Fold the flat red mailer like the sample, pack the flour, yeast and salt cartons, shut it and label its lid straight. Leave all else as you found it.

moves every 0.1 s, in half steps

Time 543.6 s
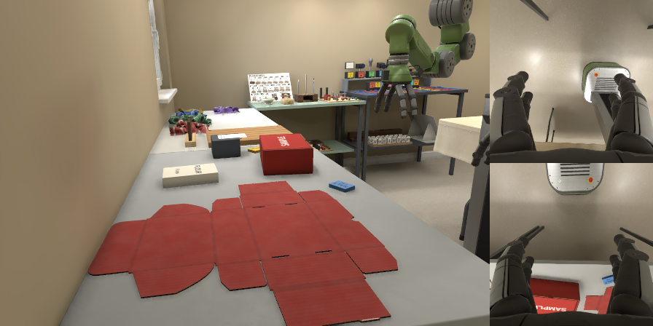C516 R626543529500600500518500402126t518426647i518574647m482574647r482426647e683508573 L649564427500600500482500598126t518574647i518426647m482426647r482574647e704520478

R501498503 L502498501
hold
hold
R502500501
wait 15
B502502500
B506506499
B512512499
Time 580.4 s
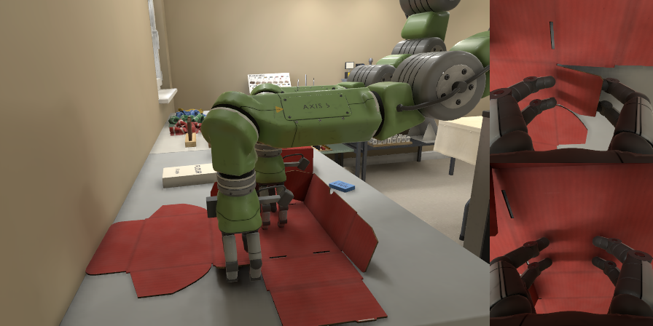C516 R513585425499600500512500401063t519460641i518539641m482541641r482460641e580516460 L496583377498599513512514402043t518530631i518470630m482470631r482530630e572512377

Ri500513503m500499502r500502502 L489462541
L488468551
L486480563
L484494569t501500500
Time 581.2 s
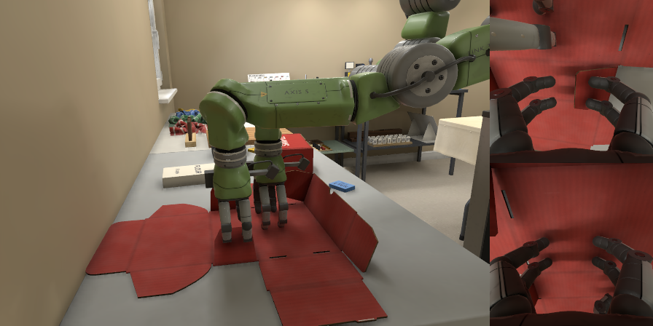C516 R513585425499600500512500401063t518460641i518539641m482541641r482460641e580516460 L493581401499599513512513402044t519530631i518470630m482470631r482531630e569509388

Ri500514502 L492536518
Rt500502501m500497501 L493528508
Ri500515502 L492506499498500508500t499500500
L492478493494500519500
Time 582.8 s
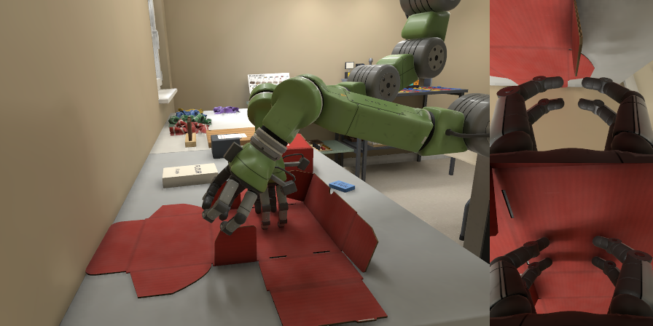C516 R513585425499600500512500401063t518460641i518539641m482541641r482460641e580516460 L484565381437577492513500401021t518520629i518483629m482484628r482517629e599529385

Ri500517502m500494501 Lt500500501i500498501m500497501r500503501
Li500495502
Rt500502501m500493501
hold
L494506500
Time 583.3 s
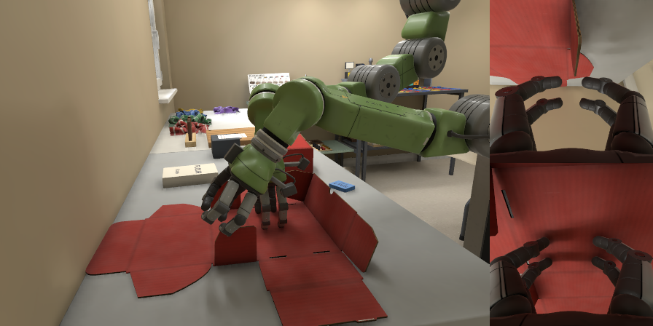C516 R513585425499600500512500401064t519460641i518540641m482541642r482460641e580516460 L484565381436577492513500401026t518521631i518479630m482479630r482521630e599530385

Ri500517502 L493506502
Rm500493500
hold
hold
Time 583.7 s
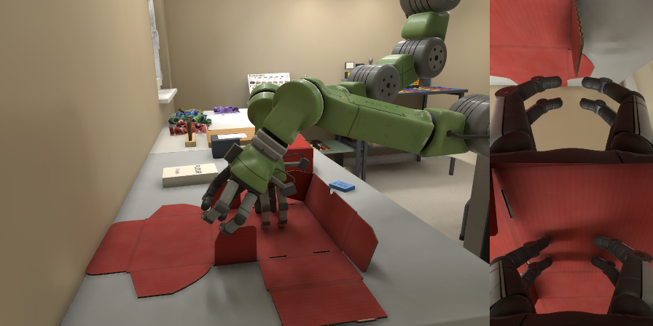C516 R513585425499600500512500401064t519460641i518540641m482540641r482460641e580516460 L484565381436577492513500401026t518521631i518479630m482479630r482521630e599530385

L493520496t500495500i500503501m500503501r500497501
L492534493501502498500i500505501m500504501r500496501
Rt499502500m500496500 L490542493i500505500m500505500r500495500
Rm500497500 L489540494t500497499i500504498m500504498r500496498
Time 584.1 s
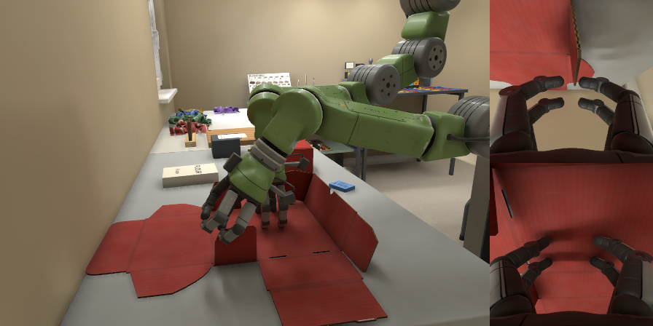C516 R513585425499600500512500401064t518460641i518540641m482538641r482460641e580516460 L484570381437577493512500401018t518517631i518483631m482482631r482518631e599530384

Rr500502501 L490530497t500500499i500503500m500502500r500498500
L494520498t500497500i500505500m500505500r500495500
Rm500498500 L494510498m500504501
Rt500501501m500499501 Lt500496500i500505500m500505500r500495500
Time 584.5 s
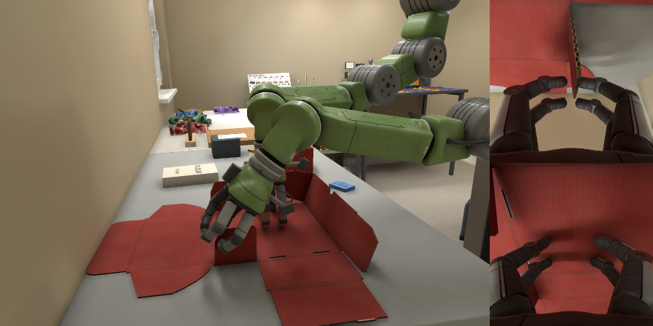C516 R513585425499600500512500401064t518461641i518541641m482538641r482460641e580516460 L483574381437577493512500401011t518514631i518487631m482487631r482513631e599531384

L494506498t500496500i500505500m500505500r500495500
Rm500500501 Lt500496500i500505500m500505500r500495500
Lt500496500i500505500m500505500r500495500
Lt500496500i500505500m500505500r500495500
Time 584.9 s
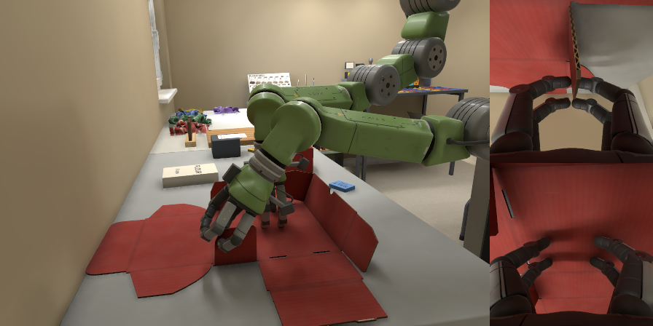C516 R513585425499600500512500401064t518461641i518541641m482538641r482460641e580516460 L483574381437577493512500401001t518510631i518492631m482492631r482508631e599531384

Ri500515503m500501501 Lt500499499i500503498m500503498r500497498
Lt500494495i500511492m500510493r500490493
Rm500502501r500501502 Lt500489491i500517486m500517487r500483487
L500500500t500488491i500519485m500518486r500482486
Rt501501501 L508492501t500487491i500520485m500519486r500481486
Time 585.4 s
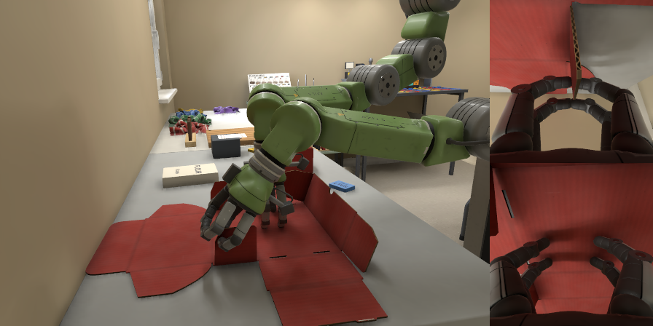C516 R512585425500600500512500401064t518461641i518541641m482538641r482460641e580516460 L484574381436577493512500401000t518508629i518494630m482494629r482506629e599531384

Rm500503501 L517486499498500499500t501488492
Ri500514503 L527482500
Rm500503501 L539480502i500521484
Rm500504501 L549482505
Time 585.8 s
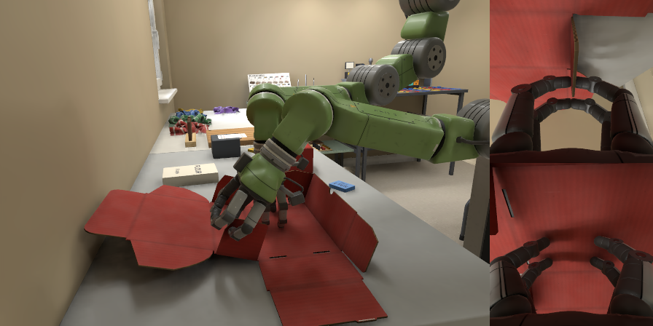C516 R512585425500600500512500401065t519461641i518542641m482538641r482460641e580516460 L489569382436576492512500401000t519508630i518494631m482494629r482506629e605532385

Ri500513503 L557490506
Re504512501 L561498505e556518501
Rm500505501 L563510505
Rt500501500i500512503r500500502 L561520507
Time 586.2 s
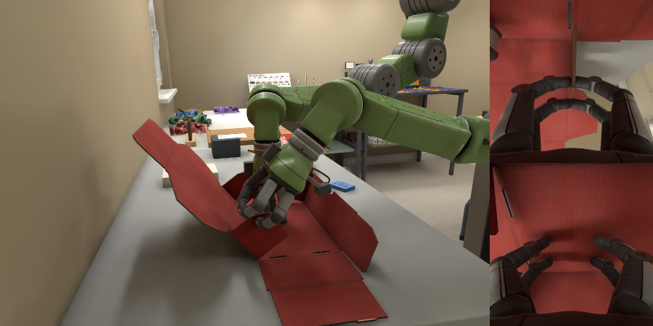C516 R512585425499600500512500401065t519461641i518542641m482538641r482461641e580516460 L501566383435576492512500401000t519508630i518494630m482494629r482506629e616535385

L553528504
Rm500506501 L543532503
Ri500511503r500499503 L531530501
L521526500
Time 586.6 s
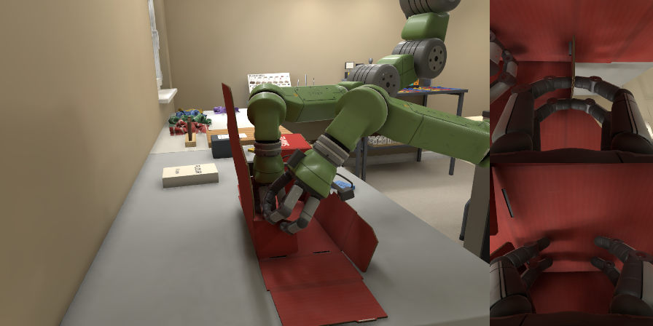C516 R512585425499600499512499401065t519461641i518542641m482539641r482461641e580516460 L511570385436576492512500401000t519508630i518494630m482494629r482506629e626536384

L511522497
Ri500510503m500505501 L507520498
hold
Rt499501501
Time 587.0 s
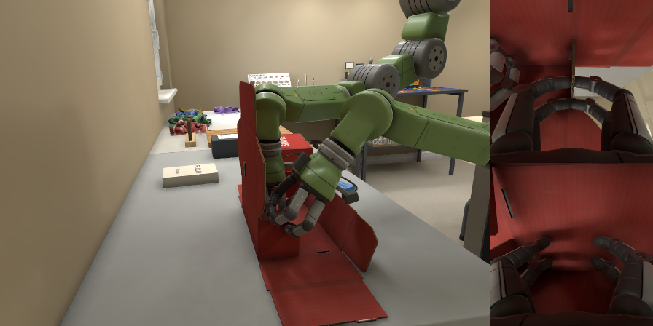C516 R512585425499600499512499401064t518461641i518542641m482540641r482461641e580516460 L513571385435576492512500401000t519508630i518494630m482494629r482506629e628537384

Rr500498503
Ri500509503
R508544502t500502499i500501499m500500497r500502498
R508526507t500506493i500491490m500492489r500508490
R512498510t500511490i500487490m500488490r500512490 Lt499488491i501520485
R515456513i500485492m500487492r500511492 Li501520486r500481487
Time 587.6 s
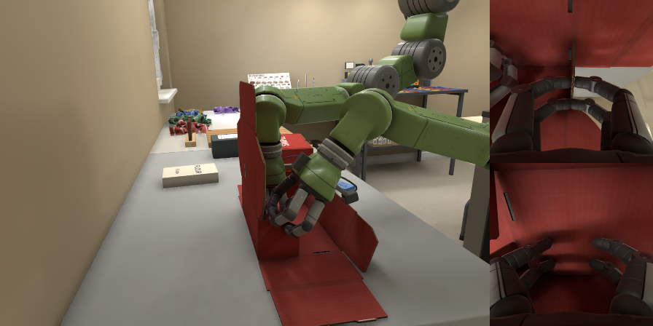C516 R514586426501600501512501401051t518467635i518534634m482533633r482468634e581517461 L513571385436576492512500401000t519508630i518494629m482495629r482505628e628537384

R512414516i500490497m500494498r500508497 Lt499488492i501520487m500518488
R515408532499500504500t500502499i500497499m500497499r500503499 Li501520487
R516414547499500508500t500502500i500496500m500497500r500503500 Li501520486
R515430566499500510500t500496503i500495498m500495498r500505498 Li501520486
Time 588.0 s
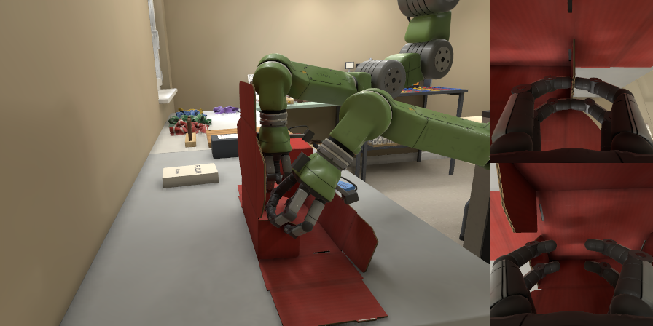C516 R516568432497600500512500401037t518473631i518526631m482526631r482475631e587513465 L513571385436576493512500401000t518508630i518494630m482495629r482505628e628537384

R512450575499500510500t500505497i500484495m500484495r500515495 Li501520486
R505494569500500506500t500505499i500496500m500496500r500503500 Li501520486
R498538552
R497568530t500501500r500496502
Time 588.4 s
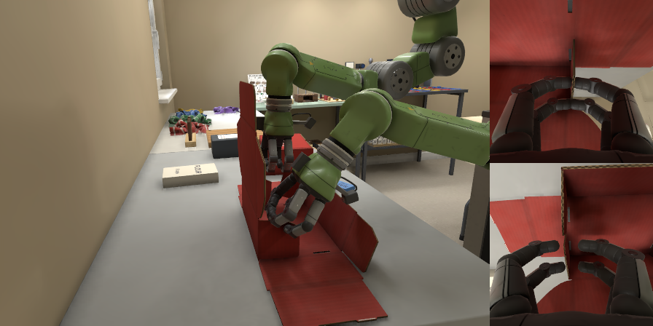C516 R518566445492600499512500401025t518477630i518518629m482519629r482481629e594515472 L513571385436576492512500401000t518508630i518494630m482495629r482505629e628537384

R499576510t500502499i500494499m500494499r500506499
R500570500t500501500i500498500m500498500r500502500
R501556498t500506501i500496501m500496501r500504501
R503532499i500496501m500496501r500503501
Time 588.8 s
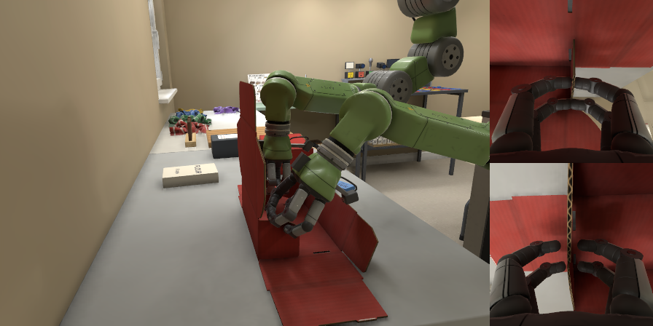C516 R517580447492600499512500401021t518479630i518516630m482517630r482483630e595521473 L513571385436576492512500401000t518508630i518494630m482495629r482505628e629537384

R502512501t500505501r500504501
Rt500504500i500495500m500495500r500505500
Rt500504500i500495500m500495500r500505500
Rt500504499i500495500m500495500r500505500
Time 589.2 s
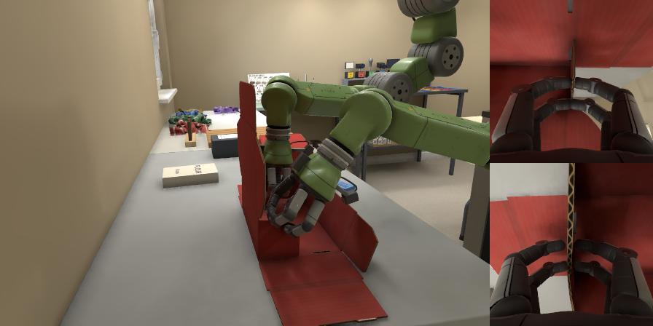C516 R517582447492600499512500401010t518486631i518511631m482511631r482488631e595521473 L513571385436576492512500401000t518508630i518494630m482495629r482505628e628537384

Rt500504500i500495500m500495500r500505500
R501500498t500504500i500495500m500495500r500500499
Rt500504500i500496500m500495500r500499500
Rt500502500m500500499
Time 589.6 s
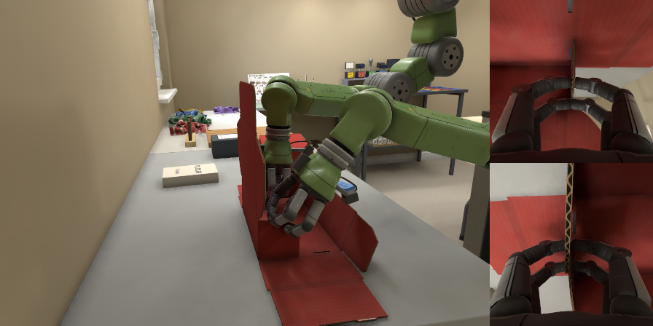C516 R517582447492600499512500401001t518490631i518506631m482506631r482489631e595521473 L513571385436576492512500401000t518508630i518494630m482495629r482505628e628537384

Rt500504497i500492495m500493495r500511495
Rt500509493i500485489m500486490r500519489
Rt500513490i500480484m500481486r500523484
R502498501r500521485
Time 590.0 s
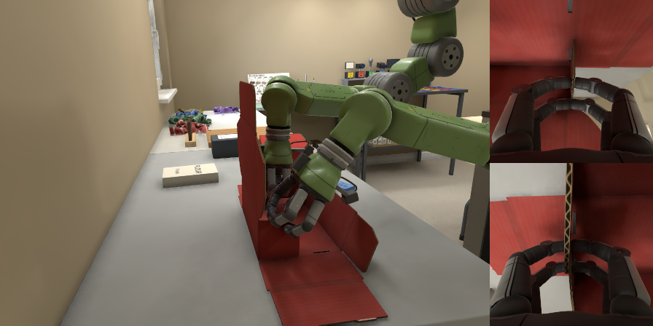C516 R517582447492600499512500401000t518491630i518505630m482506630r482492630e595521473 L513571385436576492512500401000t518508630i518494630m482495629r482505628e629537384

R504496499
hold
hold
hold
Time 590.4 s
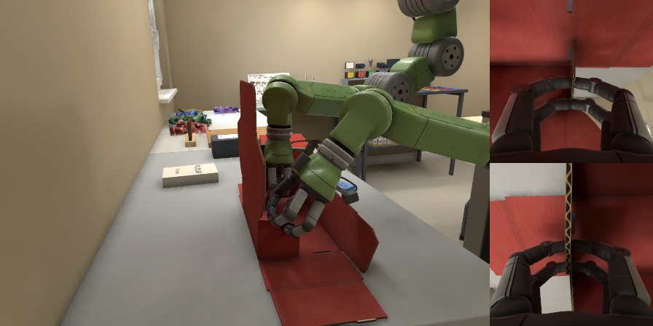C516 R518581446492600499512500401000t518491630i518505630m482506630r482492630e595521473 L513571385436576492512500401000t518508630i518494630m482495629r482505628e629537384

R500516500500500506500
R499532497498500512500
R501542498499498516500
R500552500499498516500
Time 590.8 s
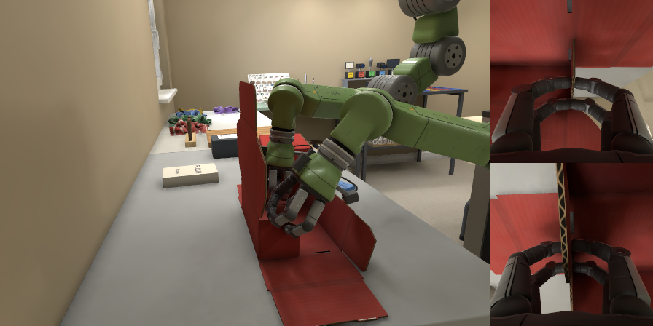C516 R517583446483599498512500401000t518491630i518505630m482506628r482491629e599524474 L513571385436576492512500401000t518508630i518494630m482495629r482505629e628536384

R501552503499500516500i500481486r500520488
R501544503497500516500
R504530501498500520500
R506522502497500524500
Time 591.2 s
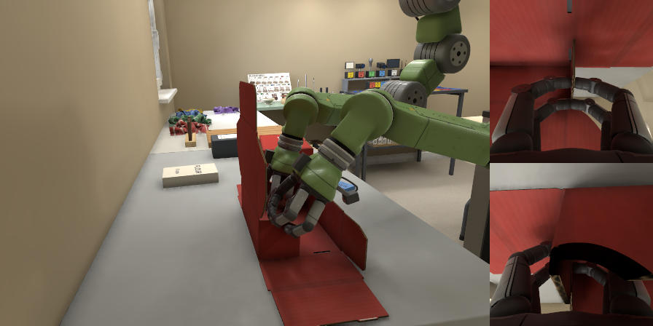C516 R516586446467594496512500401000t518491630i518505630m482506627r482491628e607528476 L513571385436576492512500401000t518508630i518494630m482495629r482505629e628537384

R506518502497500522500
R506516502497500516500
R506518502499500510500
R504518501
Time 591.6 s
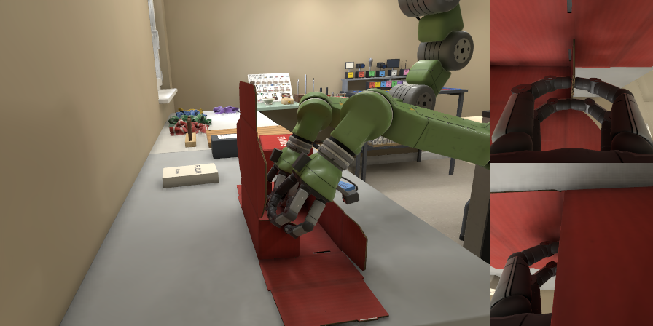C516 R516586445456590495512500401000t518491629i518505629m482506630r482492630e614530479 L513571385436576492512500401000t518508630i518494630m482495629r482505629e629537384

hold
Rt501512493i500482488m500481485r500520485
Lt501490493i500515490m500514491r500486491
L501512498t500497498i500506497m500505497r500495497
L499510497t500501500i500500501m500500501r500500501
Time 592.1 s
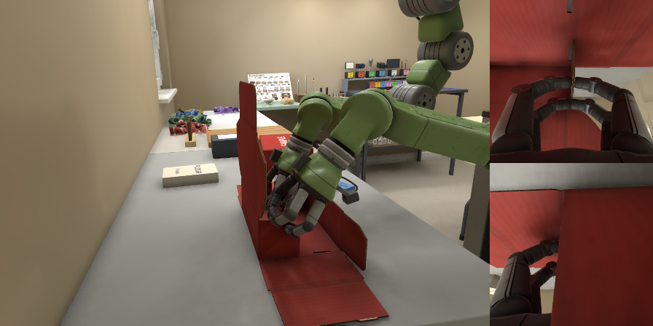C516 R516586445456590495512500401000t519491629i518505629m482506630r482492630e614530479 L513571385436576492512500401000t518508630i518494630m482495629r482505628e628537384

Lt500502500i500499500m500499500r500501500
L498506499t500502500i500498500m500498500r500502500
L496504501t500502500i500497500m500497500r500502500
L496498501501500496500t500506501i500493500m500493501r500506501
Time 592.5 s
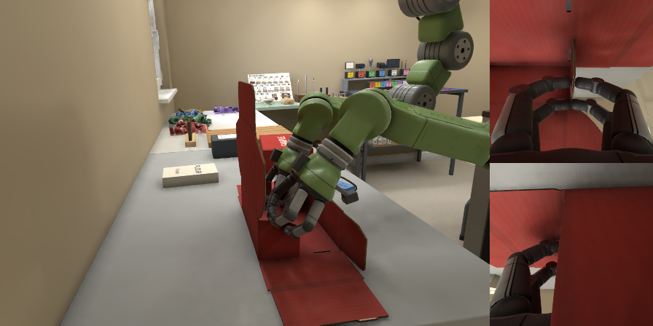C516 R516586445456590495512500401000t519491629i518505629m482506630r482492630e614530479 L513571385437577492512500401004t518511630i518491630m482493628r482507628e628536384

L503470499506502487500t500511500i500487500m500485502r500513502
L510442495511504478500t500515501i500484500m500482502r500520502
L521436494515508471500t500517501i500482500m500481501r500520501
L530450491520508469500t500515506i500481508m500481508r500519508
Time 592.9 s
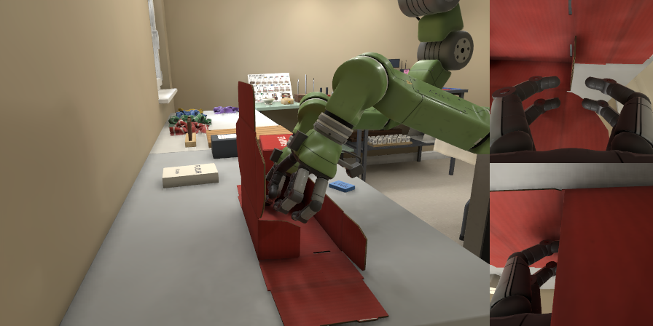C516 R516586445456590495512500401000t519491629i518505629m482506630r482492630e614530479 L516561384449586502509507401039t518529632i518474630m482473631r482527631e622533384

L538468491523508467500t500512507i500486508m500486508r500513508
L543486491525508468500i500491507r500508507
L545496491525508468500
L548500494526508471500
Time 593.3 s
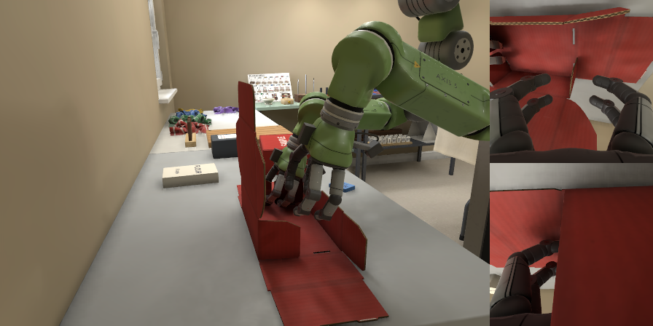C516 R516586445456590495512500401000t519491629i518505629m482506630r482492630e614530479 L526559383470593520506523403060t518538638i518462639m482462638r482538639e616527382

L553502498526506471500t500501501
L558502504525504468500t501500500
L562504509524504466500
L567506513524502466500
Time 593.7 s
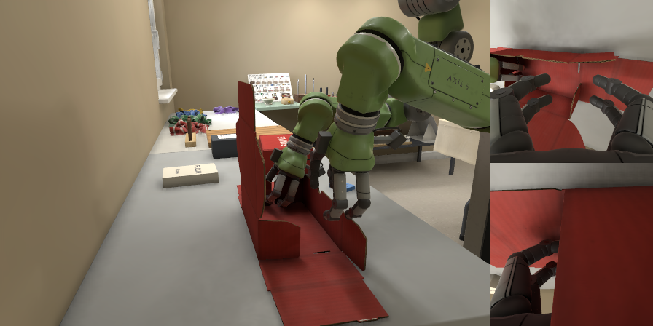C516 R516586445456590495512500401000t519491629i518505629m482506630r482492630e614530479 L539559384491593537510537408060t519538638i518462639m482462638r482538639e616521380

L569508516523500467500
L568510517523500467500
L558522514520500471500
L543534511516500478500
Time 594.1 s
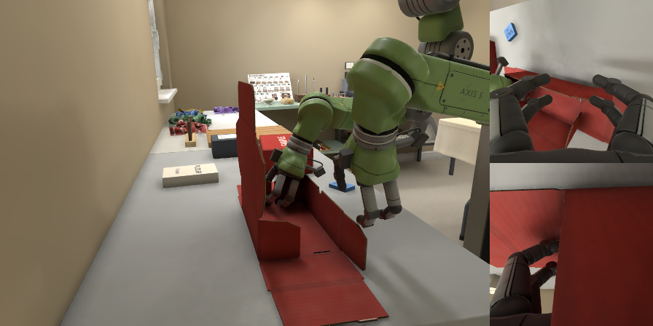C516 R516586445456590495512500401000t519491629i518505629m482506630r482492630e614530479 L552562387510586550520547414060t519538638i518462639m482462638r482538639e619515379

L503542505508500488500t499500500
L465542499503500497500
L434530502499500508500
L423520511496500518500t500498498i500503496m500503496r500497496
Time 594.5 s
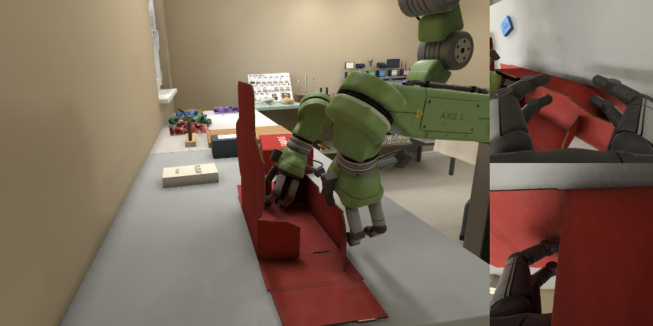C516 R516586445456590495512500401000t519491629i518505629m482506630r482492630e614530479 L544570388510585552520549415060t518538638i518462639m482462638r482538639e612518378

L423526526488500524500t500495493i500505493m500505493r500495493
L430538541478502522500i500505493m500505493r500501500
L450540558472502514500i500507496m500505496r500502503
L468526567470502507500m500503498
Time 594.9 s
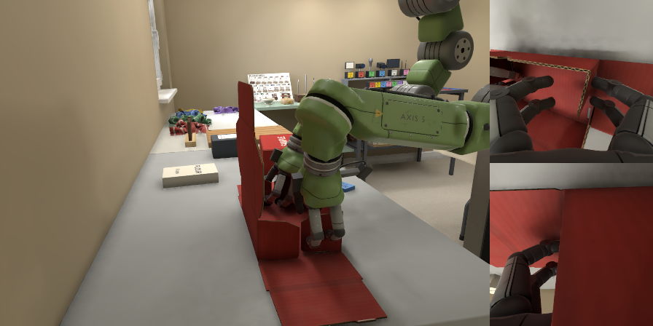C516 R516586445456590495512500401000t519491629i518505629m482506630r482492630e614530479 L531577397500592538513538408050t518534632i518468631m482468631r482538638e607524380

L497514562474500502500t500497502i500504499m500504499r500493497
L516506549483500501500t500492504i500511497m500512497r500481493
L519502527491500501500t500486501i500519493m500519493r500473489
L508500509t500484494i500521490m500521490r500476485
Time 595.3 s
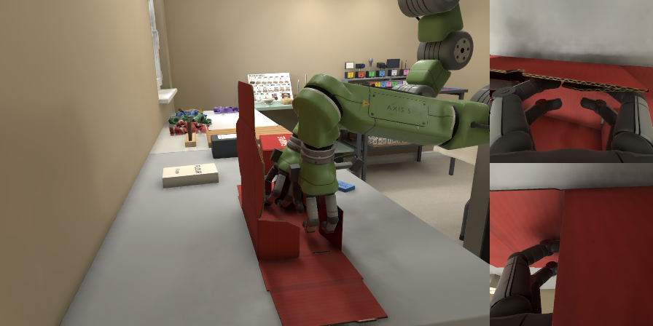C516 R516586445456590495512500401000t519491629i518505629m482506630r482492630e614530479 L533578405500596528512527405027t518525634i518482627m482482627r482518630e609525385

Lt500503496i500492502m500491502r500508498
Lt501509498i500484505r500516503
Lt501512500i500481506
L497490489t501507499i500492502
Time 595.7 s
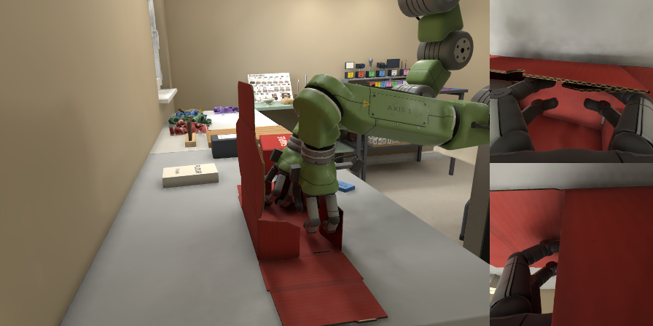C516 R516586445456590495512500401000t519491629i518505629m482506630r482492630e614530479 L533578405500596528512528405046t519531631i518469631m482471630r482528630e609525385

L488472467t500505500i500499501
L482454444
L487442429498498499500t499500500
L493446418492500499500t500496499i500501499
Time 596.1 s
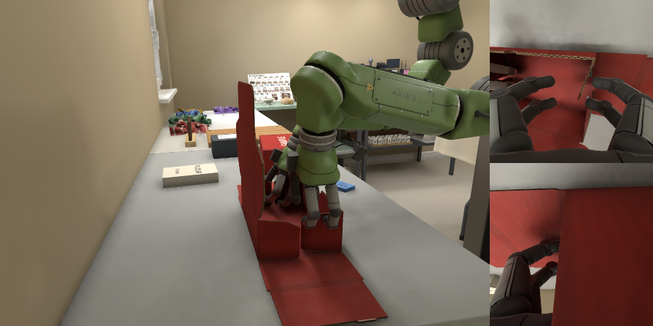C516 R516586445456590495512500401000t519491629i518505629m482506630r482492630e614530479 L530568392499596527513527405049t518535631i518470631m482470630r482530630e606521382

L489464408483500501500t500495499
L485484403480500502500t500496500
L488504400
L494522400
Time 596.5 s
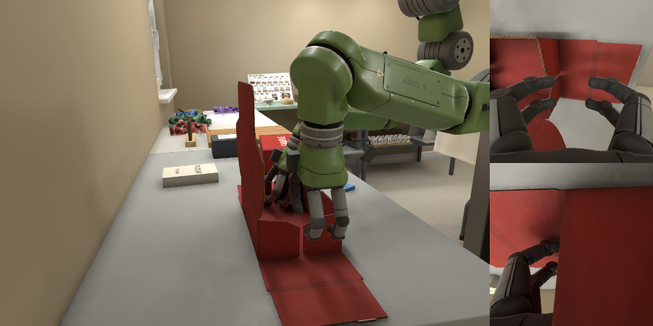C516 R516586445456590495512500401000t519491629i518505629m482506630r482492630e614530479 L527566371498598518512518402044t518530630i518470630m482470630r482530630e602519378

L500536401
L504550409500500500500
L506566420502500501500
L507568433502500501500
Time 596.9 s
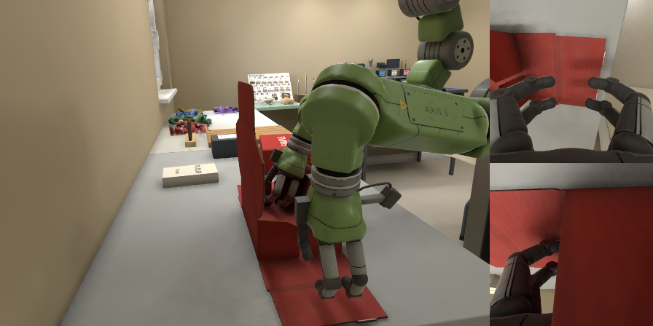C516 R516586445456590495512500401000t519491629i518505629m482506630r482492630e614530479 L528578353499598520512520403043t518530630i518470630m482470630r482530630e600522371

L508560448502500501500
L506540466501500503500
L502520486
hold
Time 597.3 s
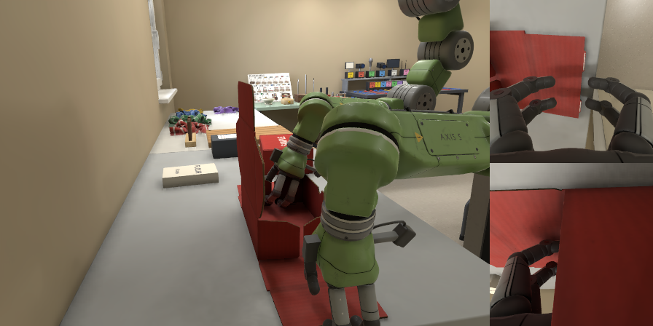C516 R516586445456590495512500401000t519491629i518505629m482506630r482492630e614530479 L529585347498598521512522403043t518530630i518470630m482470630r482530630e599524367

hold
hold
hold
hold
L503498503
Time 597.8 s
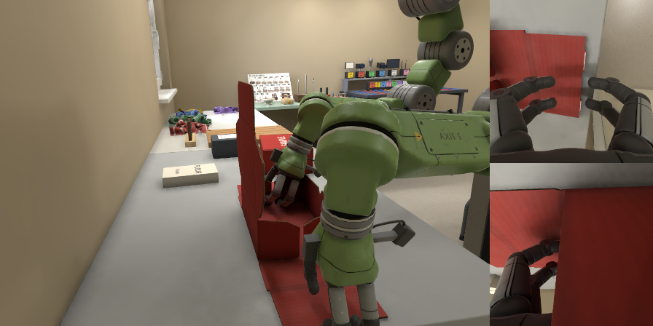C516 R516586445456590495512500401000t519491629i518505629m482506630r482492630e614530479 L529585347498598521512521403043t518530630i518470630m482470630r482530630e599524368

L505494504
hold
hold
hold
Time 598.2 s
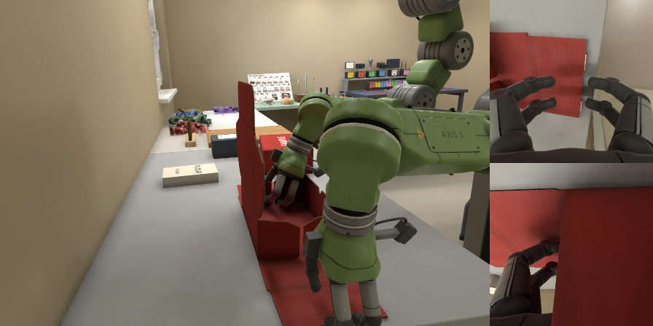C516 R516586445456590495512500401000t519491629i518505629m482506630r482492630e614530479 L529584347498598521512521403043t518530630i518470630m482470630r482530630e600524368

L501512504
L499522508502498501500
L498518512504498499500
L497508516506500502500
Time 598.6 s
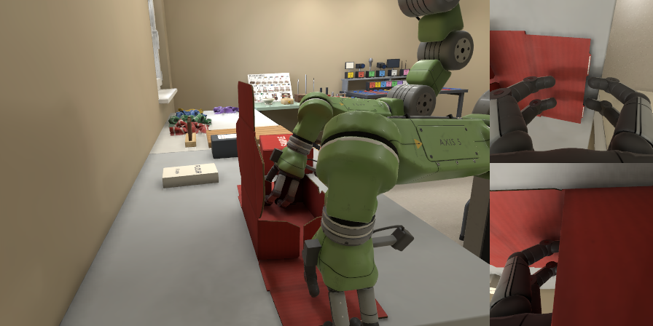C516 R516586445456590495512500401000t519491629i518505629m482506630r482492630e614530479 L529587349498597523513523404043t518530630i518470630m482470630r482530630e600525368

L498502520
L500500521
L499492516
L500484515
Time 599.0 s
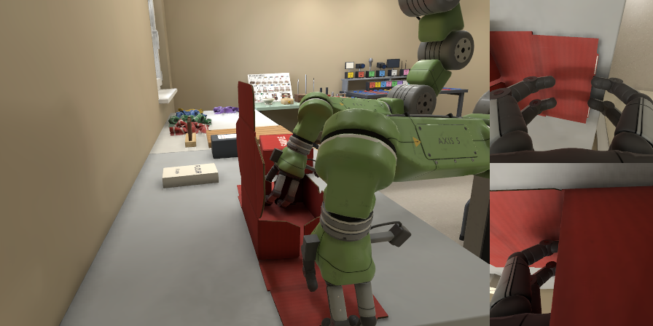C516 R516586445456590495512500401000t519491629i518505629m482506630r482492630e614530479 L529586351497597523512524404048t518535632i518470630m482470630r482534631e600525369

L497468516498500499500t500494499r500495499
L497456522496500499500t500493498
L494448532494500498500t500491498r500493499
L495448542490500499500r500492499
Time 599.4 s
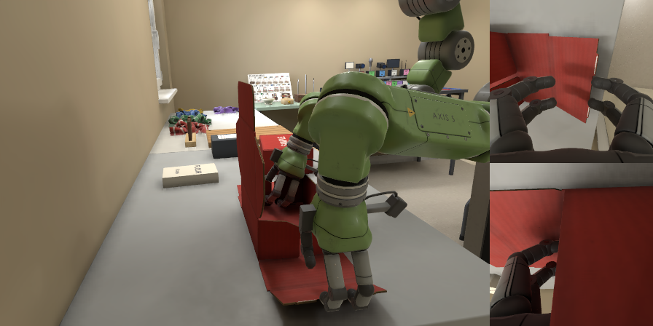C516 R516586445456590495512500401000t519491629i518505629m482506630r482492630e614530479 L528576354498598519513519403048t518534631i518470630m482470630r482534631e601523370

L494454553490500499500t500490498r500492499
Re506502502 L492464558492500498500t500490498r500492499e501496523
L494478553
L494490538
